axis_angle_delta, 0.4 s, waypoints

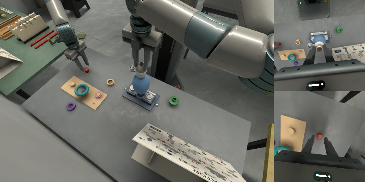R 457 -368 52, 0 0 -100, -99 -13 0, 44. L 431 59 282, 0 0 -100, -5 100 0, 34. Base. Camera 767 260 713, -43 -29 -86, -53 85 -2

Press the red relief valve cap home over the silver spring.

right position: 0.0 0.0 0.0
left position: 0.0 0.0 0.0; rotation: 0.00 0.01 1.00 11.9
base: 0.0 0.0 0.0
